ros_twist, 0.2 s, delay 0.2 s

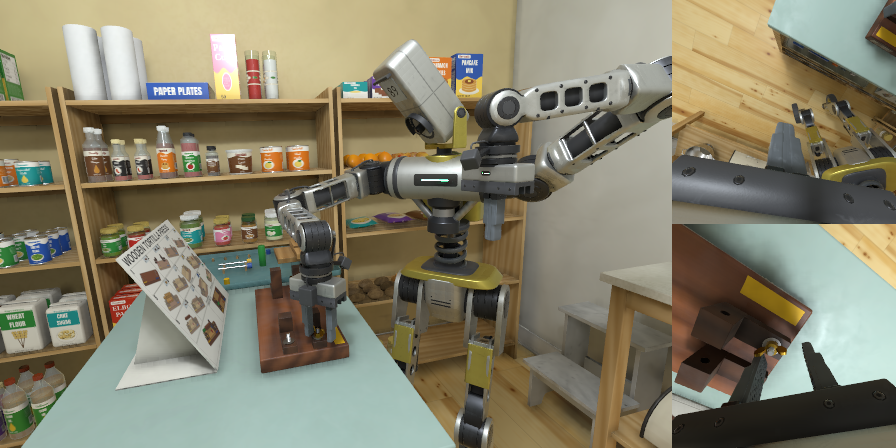R 502 -107 68, 1 1 -100, -7 100 1, 46. L 380 200 287, 0 0 -100, -48 -88 0, 0. Base. Camera 1028 321 439, -80 -57 -20, -57 82 -4

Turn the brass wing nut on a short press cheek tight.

right_twist: {linear: {x: -0.020, y: -0.043, z: 0.003}, angular: {x: 0.01, y: -0.02, z: 0.31}}
right_gripper: {position: 0.046}
left_twist: {linear: {x: 0.000, y: 0.000, z: 0.000}, angular: {x: 0.00, y: 0.00, z: 0.00}}
left_gripper: {position: 0.000}
cmd_vel: {linear: {x: 0.000, y: 0.000}, angular: {z: 0.00}}
